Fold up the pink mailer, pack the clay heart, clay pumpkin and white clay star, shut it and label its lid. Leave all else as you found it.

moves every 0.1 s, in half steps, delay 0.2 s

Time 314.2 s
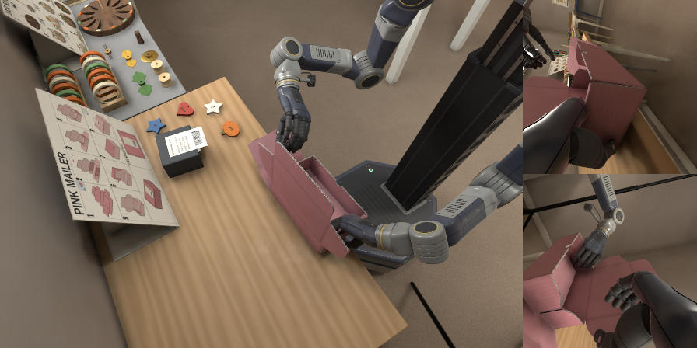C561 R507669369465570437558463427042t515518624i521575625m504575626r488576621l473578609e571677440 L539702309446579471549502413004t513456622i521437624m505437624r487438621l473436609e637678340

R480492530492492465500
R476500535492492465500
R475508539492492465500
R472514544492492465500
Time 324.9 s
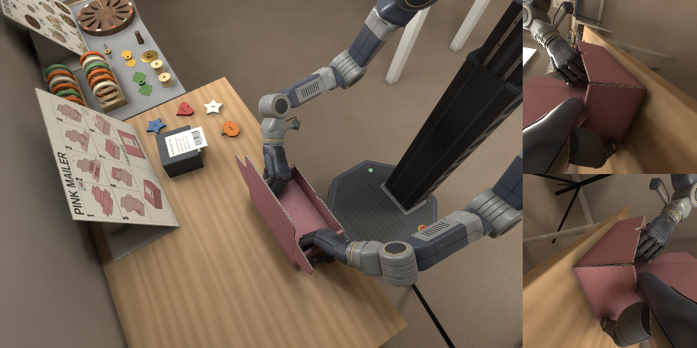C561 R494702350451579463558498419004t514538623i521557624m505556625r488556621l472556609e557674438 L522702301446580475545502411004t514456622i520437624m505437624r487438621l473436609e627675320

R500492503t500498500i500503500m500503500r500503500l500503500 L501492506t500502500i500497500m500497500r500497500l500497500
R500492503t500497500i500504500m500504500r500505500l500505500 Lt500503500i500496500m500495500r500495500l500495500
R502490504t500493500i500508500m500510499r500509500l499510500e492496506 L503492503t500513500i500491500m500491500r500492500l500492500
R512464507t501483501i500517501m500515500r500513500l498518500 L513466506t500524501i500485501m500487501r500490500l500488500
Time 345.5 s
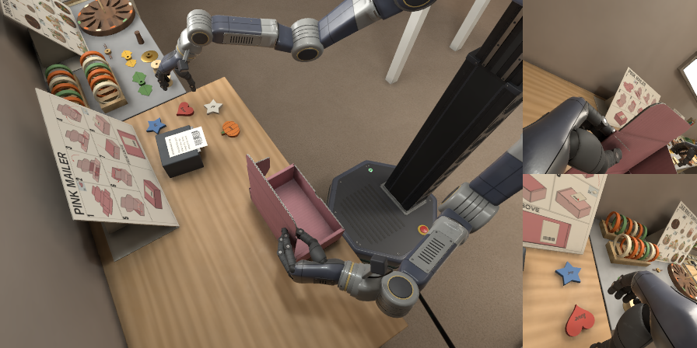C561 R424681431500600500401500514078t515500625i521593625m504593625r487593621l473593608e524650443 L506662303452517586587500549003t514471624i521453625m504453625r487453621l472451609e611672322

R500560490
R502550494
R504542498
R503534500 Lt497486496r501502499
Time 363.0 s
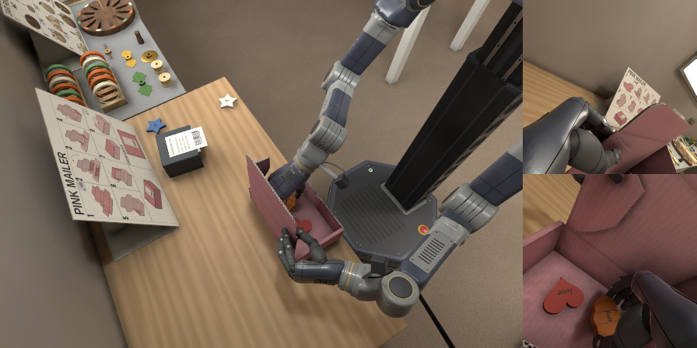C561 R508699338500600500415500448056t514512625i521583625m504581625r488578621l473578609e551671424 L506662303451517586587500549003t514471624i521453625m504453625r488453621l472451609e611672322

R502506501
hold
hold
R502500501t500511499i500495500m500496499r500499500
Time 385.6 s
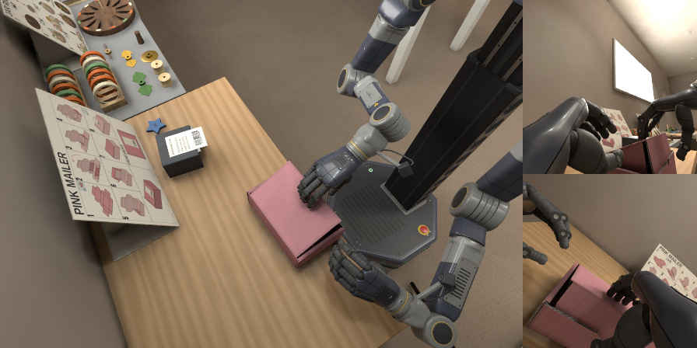C561 R529680333471594482421466449067t515506624i521587625m504588625r488588622l473589609e562676427 L540675298447529579560580510025t516474624i521434625m504434625r488433622l472431610e619675324

R506522505501498496500
R505520507504498495500 L500498503
R505520507504498495500i501500500
R505520504504500495500
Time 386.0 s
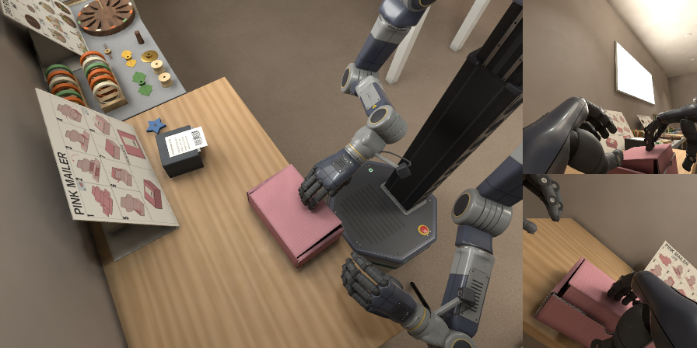C561 R530684334474595482422468447068t515506624i520588625m504589625r488588622l473589609e565677429 L545673292447530579560580510024t516473624i521434625m504434625r488433622l472431610e618673320

R505520504504500495500m500497500
R503518503501500496500
R500516503501500496500
R500510503
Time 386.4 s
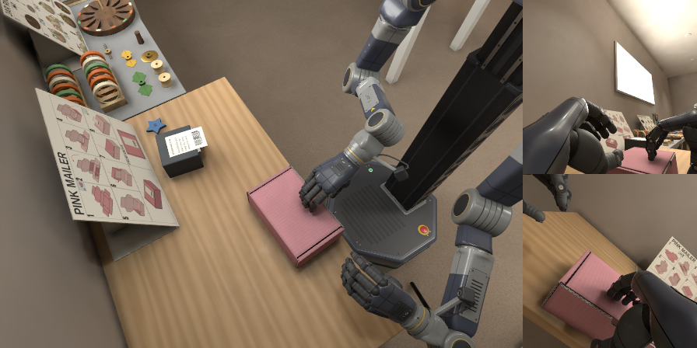C561 R531688334477596485421472445068t515506624i521588625m504589625r488588622l473589609e566677430 L545673292447530580560580510024t516473624i521434625m504434625r488433622l472431610e618673320

hold
Rm499496500
hold
Rm499496501
hold
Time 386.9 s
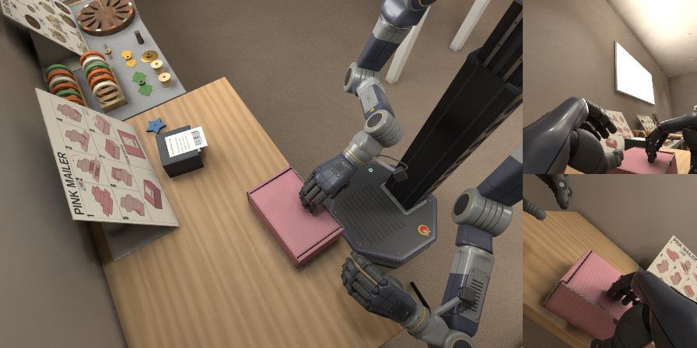C561 R531689334477596484421472445068t515506624i521587625m504589625r488588622l473589609e567677430 L545673292447530580560580510024t516473624i521434625m504434625r488433622l472431610e618673320

hold
Rm500496501
L499498504
hold
Rm500495501 L499498504
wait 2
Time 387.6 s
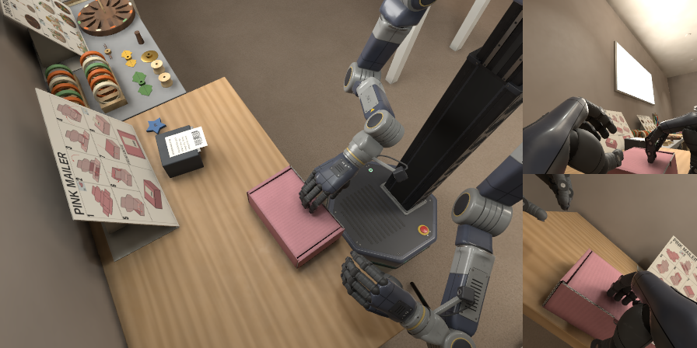C561 R531689334477596484421472445068t515506624i521588625m504589625r488588622l473589609e567677430 L545672292447530580560580510024t516473624i521434625m504434625r488433622l472431610e618673320

R502504504t500501500i500498500
R505478507t500509500i500490500m500490500r500491500l500492500
R507452511t500512500i500487500m500488500r500488500l500490500
R499446517498502506500t500511500i500488500m500488500r500488500l500490499
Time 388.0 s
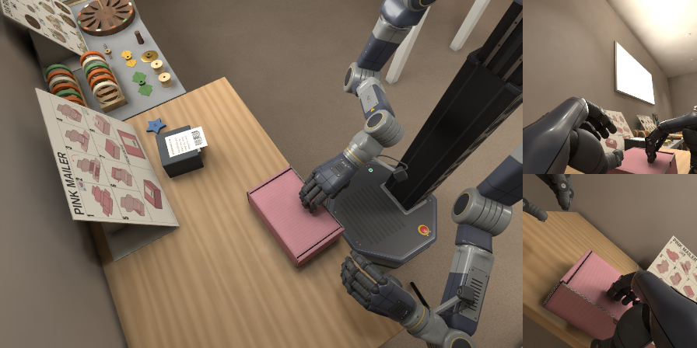C561 R531689334477596484421472445068t515506624i521587625m504589625r488588622l473589609e567677430 L545672293447530580560580510024t516473624i521434625m504434625r488433622l472431610e618673320

R486460530495504512500t500509500i500495500m500495500r500495500l500498499
R465472552491504514500t500503500i500497500m500495500r500495500l500496500
R449478569490504515500t500503500
R441482578492504516500i500498500
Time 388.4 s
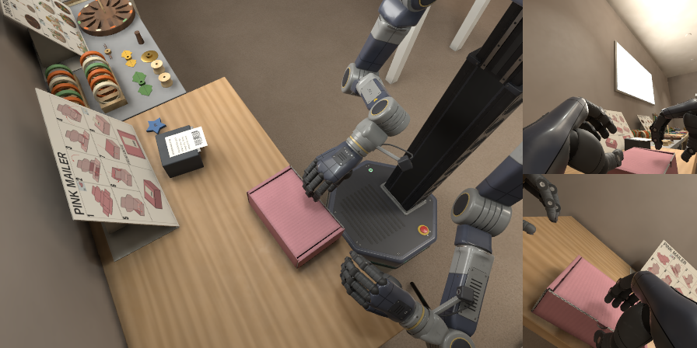C561 R530680338473595484421469447041t515518624i521573625m504574626r488576622l473578609e567677430 L544672292447530580560580510024t516473624i521434625m504434625r488433622l472431610e618673320

R437484583493504515500t501508498i499495499m500497499 L502496501498500499500
R436488582493504515500t500502500i500499500m500499500l500499500 L500480500487504494500
R434492580493504515500t500499500i500501500 L499464502474508491500
R434496578492504516500 L497460503469510490500
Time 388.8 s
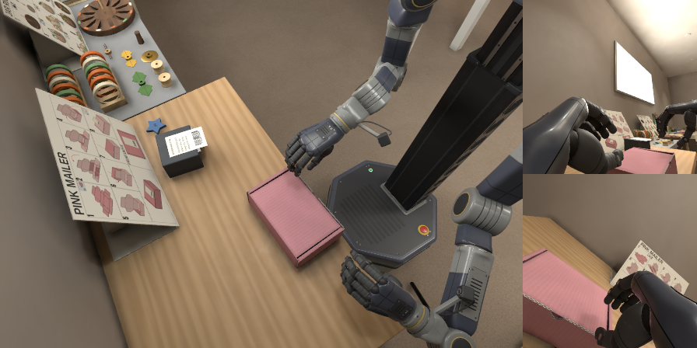C561 R519676352464591479423459451036t515521624i521572625m504572625r488573622l473575609e592678437 L545672293447530580560580510024t516473624i521434625m504434625r488433622l472431610e618673320

R435498573489506520500m500501500 L499462504469510487500
R438504560487508525500 L499468504469510487500
R439508546486508530500 L499474504470510489500
R435514535485508531500 L499484504470510489500
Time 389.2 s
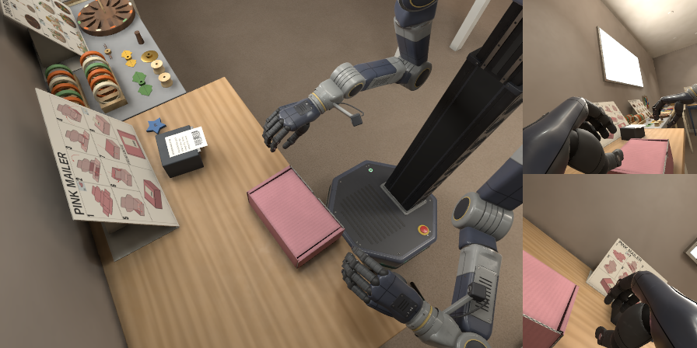C561 R501674370451583474428445457035t515522624i521572625m504571625r488573622l473574609e605675436 L544665292456551574566574489024t516473624i521434625m504434625r488433622l472431610e617672316

R430520528483508533500 L496490505468510489500
R430524525483510533500 L492494506468512489500
R430524525483510533500 L490498510470510489500
R432524527483508530500 L485502511470510489500
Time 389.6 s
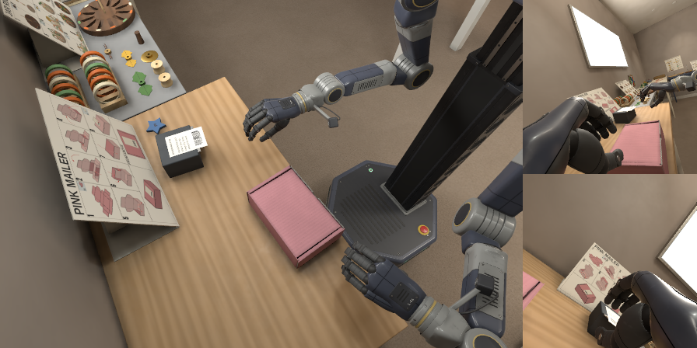C561 R488676377434569469439428467036t515522624i521572625m504572625r488573622l473574609e604675437 L544662293465568564570564470024t516473624i521434625m504434625r488433622l472431610e614669311

R438522529486508527500 L481504513468510489500
R442522533489506520500 L475506515468510489500
R444522534494504511500 L472510516469510490500
R447526537496502507500 L469514519470510489500
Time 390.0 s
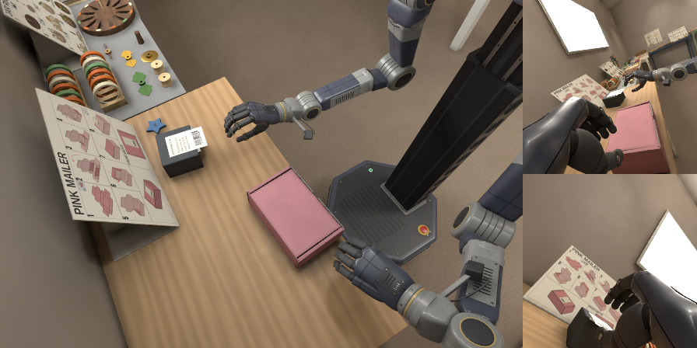C561 R472681383419548467456412481036t515522624i521572625m504572625r488573622l473574609e593677438 L542663294477584548572548450024t516473624i521434625m504434625r488433622l472431610e611666307

R452524536496502507500 L465518521468510489500
R473514524 L462524521468510489500
R492504509 L461528522470510489500
L460532524469510490500
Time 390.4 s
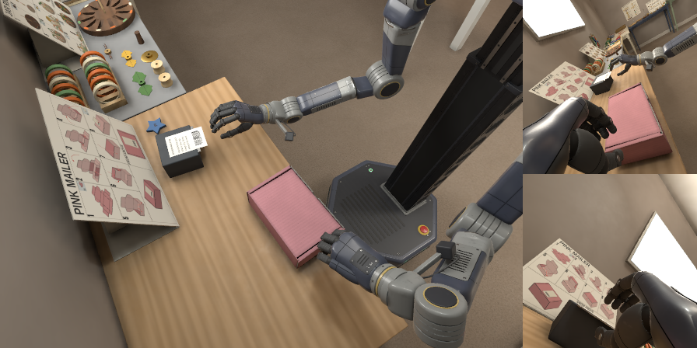C561 R459686390414539467464408486036t515522624i521572625m504572625r488573622l473574609e584678431 L535667296488595528571528436024t516473624i521434625m504434625r488433622l472431610e606663305

L461534522471510492500
L476522514482506493500
hold
hold
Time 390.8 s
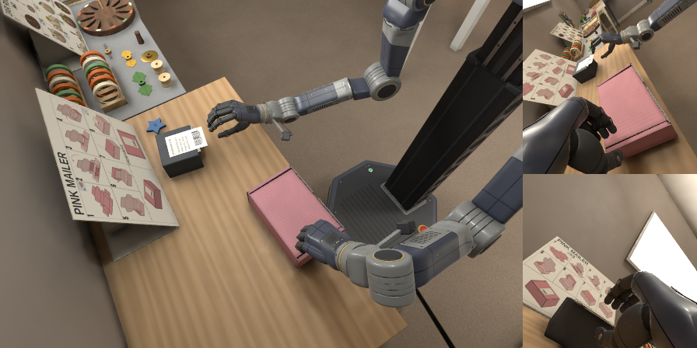C561 R457687392413538467465407487036t515522624i521572625m504572625r488573622l473574609e583678430 L525675301499600503566503425024t516473624i521434625m504434625r488433622l472431610e601660306

L503498500
hold
hold
R500498503
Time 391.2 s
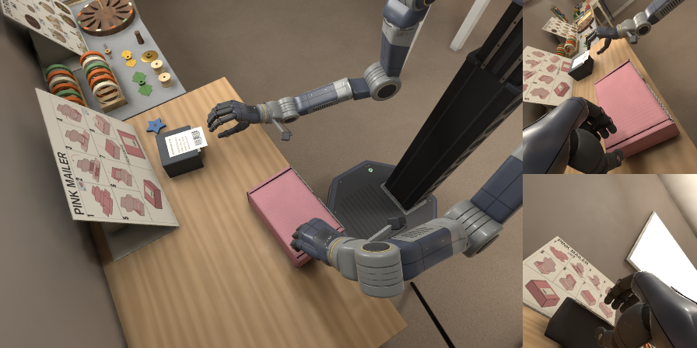C561 R457687392413538467465407487036t515522624i521572625m504572625r488573622l473574609e583678430 L524676301500600500566500425024t516473624i521434625m504434625r488433622l472431610e600659305

hold
hold
hold
R482498493499498502500
R463498488
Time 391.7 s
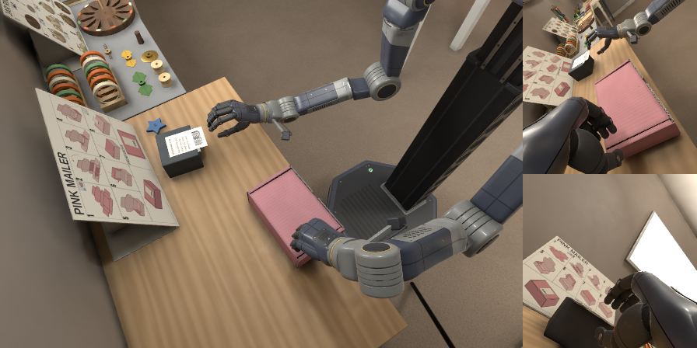C561 R457687392413538467465407487036t515522624i521572625m504572625r488573622l473574609e583678430 L524676301500600500566500425024t516473624i521434625m504434625r488433622l472431610e600659305

R459498487500498500500
R465498486
R473498488
R479498491
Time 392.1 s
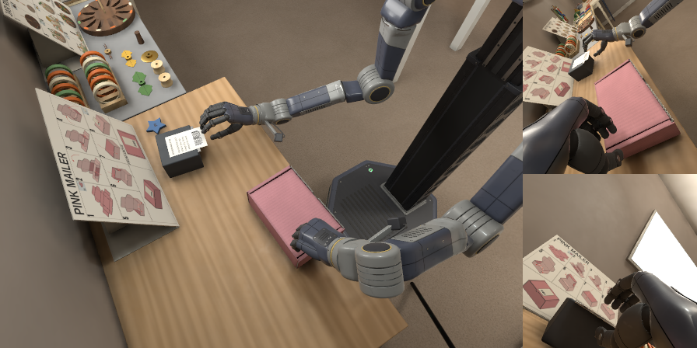C561 R450687390414537466465407487036t515522624i521572625m504572625r488573622l473574609e576678426 L524676301500600500566500425024t516473624i521434625m504434625r488433622l472431610e600659306

R488498495
hold
R502498501
hold
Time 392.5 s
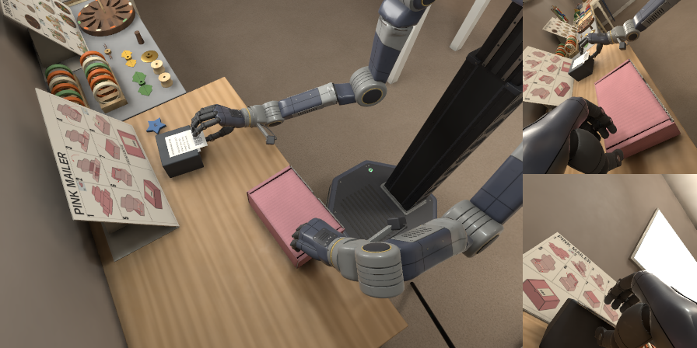C561 R445687388414537466466407486036t515522624i521572625m504572625r488573622l473574609e571677423 L524676301500600500566500425024t516473624i521434625m504434625r488433622l472431610e600659306

Rt500504500i500497500m500496500r500495500l500496500
Ri500496500m500495500l500495500
Rt500504500i500496500m500495500r500494500l500495500
Rt500504500i500496500m500495500r500494500l500495500
Ri500496500m500495500r500494500l500495500
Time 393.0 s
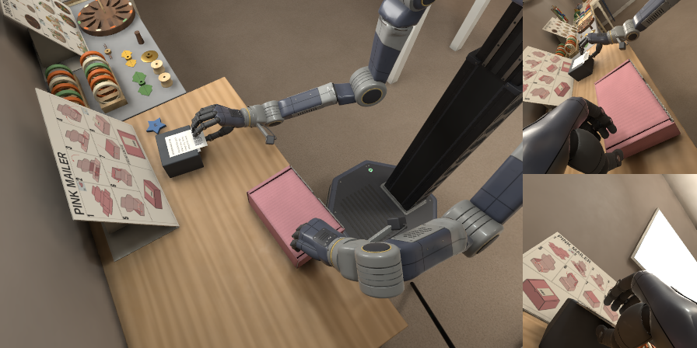C561 R445687388414537466465407486029t515525624i521569625m504568625r488568622l473570609e571677423 L524676301500600500566500425024t516473624i521434625m504434625r488433622l472431610e600659306

Rt500504500i500496500m500495500r500494500l500495500
Rt500504500i500496500m500495500r500494500l500495500
Rt500504500i500496500m500495500r500494500l500495500
Rt500504500i500496500m500495500r500494500l500495500
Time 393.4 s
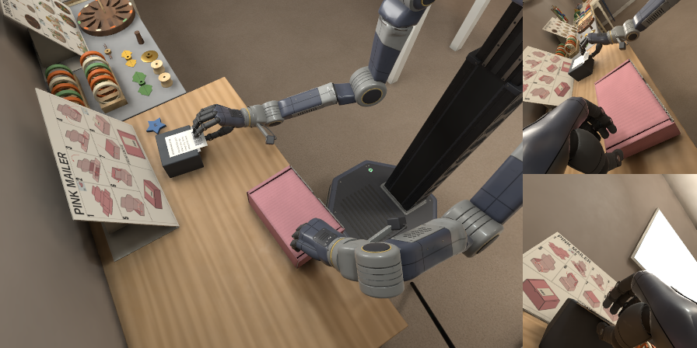C561 R445687388414537466465407486021t515528624i521565625m504563625r488562622l473565609e571677423 L524676301500600500566500425024t516473624i521434625m504434625r488433622l472431610e600659306

Rt500504500i500496500m500495500r500494500l500495500
Rt500504500i500496500m500495500r500495500l500495500
Rt500504500i500496500m500494500l500495500
Rt500504500i500495500l500496500
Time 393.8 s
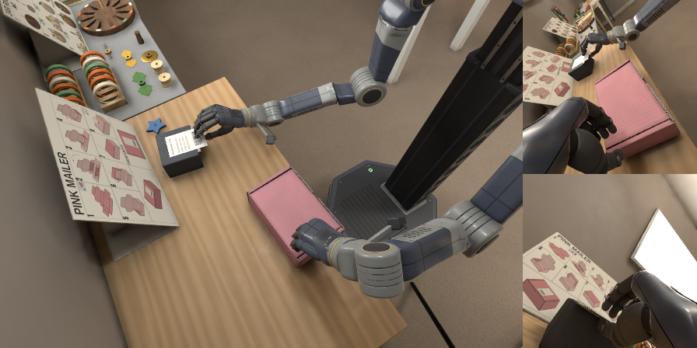C561 R445687388414537466465407486009t515534624i521559625m504556626r488553622l472558609e571677423 L524676301500600500566500425024t516473624i521434625m504434625r488433622l472431610e600659306

Rt499504500i500495500
R503496500t499505500i500495500
R506490502499500504500t500505500i500496500
R512482505496500507500t500502499i500499500m500498499r500497499l500497500
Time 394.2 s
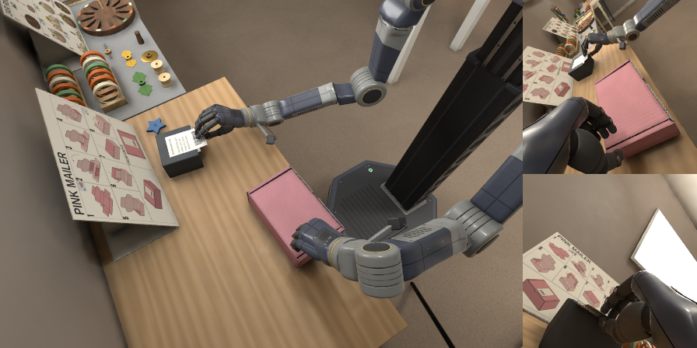C561 R445687388414537466465407486000t515537625i521553625m504552626r488551622l472553609e571677423 L524676301500600500566500425024t516473624i521434625m504434625r488433622l472431610e600659306

R518470507496500507500t501509496i499496498m500496498r500495499l500496500
R521458509498500509500t502516493i499492496m500494497
R521450509498500506500t502520492i499490495m501494497r500498500
R518444507499500504500m501494497
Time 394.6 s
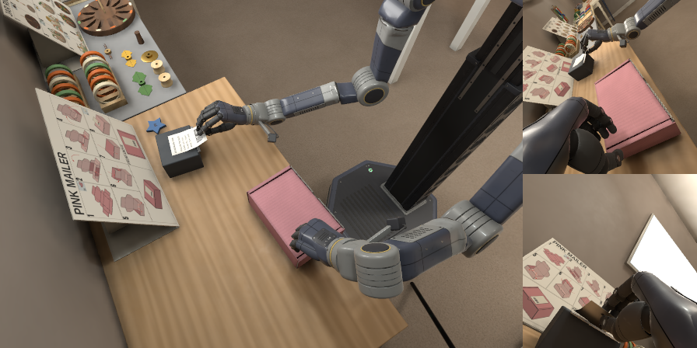C561 R447682389412532465470405488000t515539624i521552625m504551625r487548621l472550609e573678424 L524676301500600500566500425024t516473624i521434625m504434625r488433622l472431610e600659306

R519436505t502518493
R518434507500500500500
R513458506
R505486504
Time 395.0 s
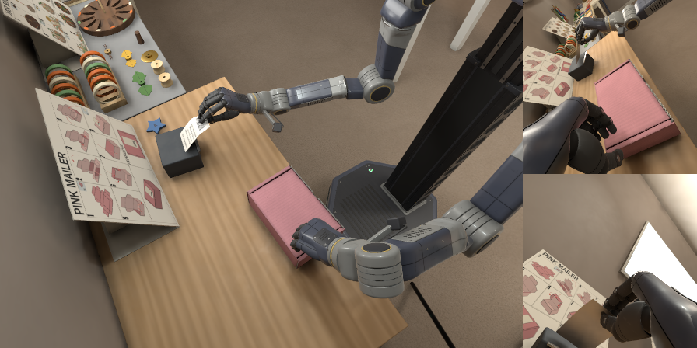C561 R451669390411530465472405488000t515541624i521552625m504551625r487547621l472549609e578678427 L524676301500600500566500425024t516473624i521434625m504434625r488433622l472431610e600659306

R502498501500500500500
hold
R502498501
hold
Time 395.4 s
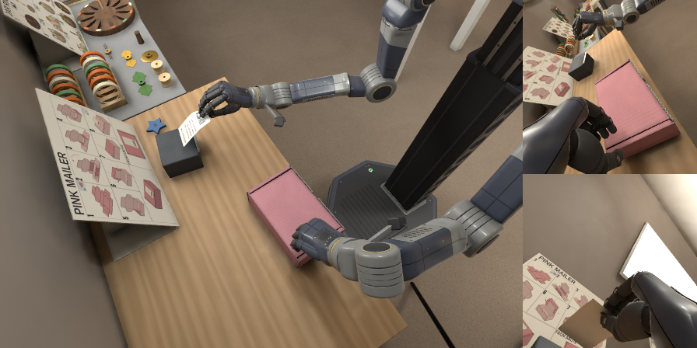C561 R452666391411531465472405488000t515541624i521552625m504551625r487547621l472549609e579678428 L524676301500600500566500425024t516473624i521434625m504434625r488433622l472431610e600659306

hold
hold
hold
hold
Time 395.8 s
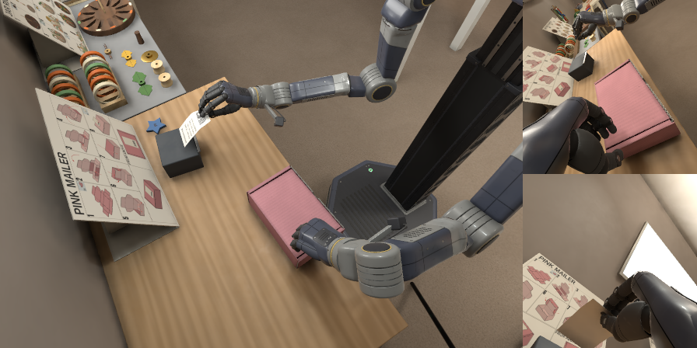C561 R452666391411531465472405488000t515541624i521552625m504551625r487547621l472549609e579678428 L524676301500600500566500425024t516473624i521434625m504434625r488433622l472431610e600659306

R544498487501496498500
R587496473501492496500
R602494467501490496500
R599494465503488497500
R595498459503488497500
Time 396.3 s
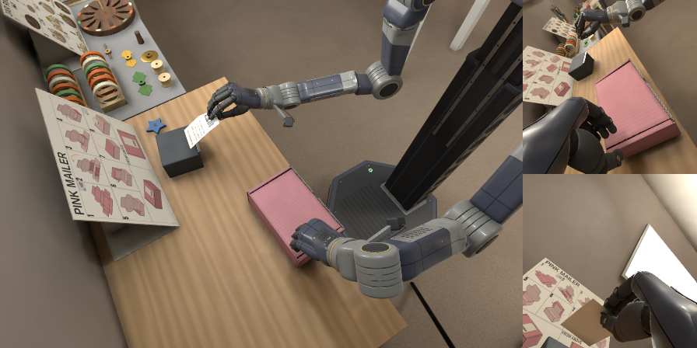C561 R461666388413532463470405487000t515541624i521552625m504551625r487547621l472549609e587678433 L524676301500600500566500425024t516473624i521434625m504434625r488433622l472431610e600659306

R591498453503488497500
R583496446504488495500e537486528
R575496440502488494500
R567496431501490496500
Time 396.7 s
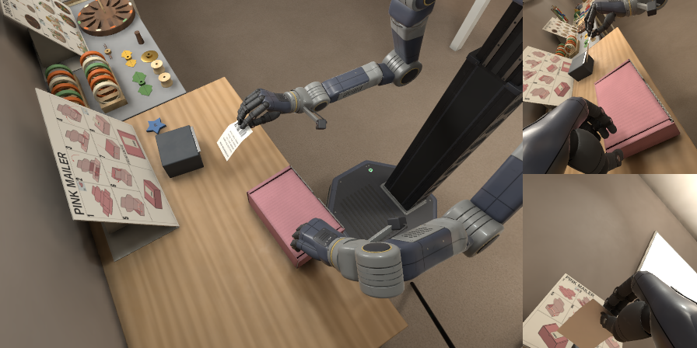C561 R480665380417535457469406483000t515541624i521552625m504551625r487547621l472549609e600675442 L524676301500600500566500425024t516473624i521434625m504434625r488433622l472431610e600659305

R558498423501494498500
R553498414501496498500
R551498410501496498500
R549496408500494500500t501516494
